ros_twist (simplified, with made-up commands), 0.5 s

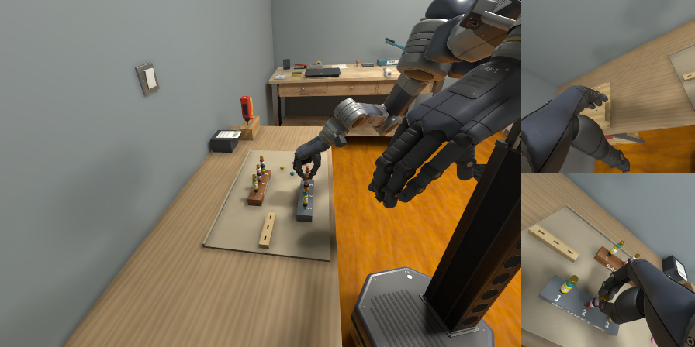R 447 -212 925, 1 1 -100, 94 -35 1, 4, tips 15 37 124, 24 54 125, 7 57 125, -10 42 57, -22 41 51. L 443 230 1207, 0 0 -100, -100 0 0, 96, tips 15 12 123, 21 -106 124, 4 -106 125, -13 -107 122, -28 -104 102. Base. Camera 669 457 1402, -9 -83 -55, -98 15 -8

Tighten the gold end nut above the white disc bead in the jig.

right_twist: {linear: {x: 0.002, y: 0.002, z: -0.001}, angular: {x: 0.00, y: 0.00, z: -1.26}}
right_gripper: {position: 0.003}
right_thumb: {thumb_x: -0.002, thumb_y: -0.023, thumb_z: 0.007}
right_index: {index_x: 0.002, index_y: 0.012, index_z: 0.004}
right_middle: {middle_x: 0.001, middle_y: 0.014, middle_z: 0.005}
right_ring: {ring_x: 0.000, ring_y: -0.002, ring_z: 0.000}
right_little: {little_x: 0.000, little_y: 0.000, little_z: 0.000}
left_twist: {linear: {x: 0.000, y: 0.001, z: 0.000}, angular: {x: 0.00, y: 0.00, z: 0.00}}
left_gripper: {position: 0.096}
left_thumb: {thumb_x: 0.000, thumb_y: 0.000, thumb_z: 0.000}
left_index: {index_x: 0.000, index_y: 0.000, index_z: 0.000}
left_middle: {middle_x: 0.000, middle_y: 0.000, middle_z: 0.000}
left_ring: {ring_x: 0.000, ring_y: 0.000, ring_z: 0.000}
left_little: {little_x: 0.000, little_y: 0.000, little_z: 0.000}
cmd_vel: {linear: {x: 0.000, y: 0.000}, angular: {z: 0.000}}
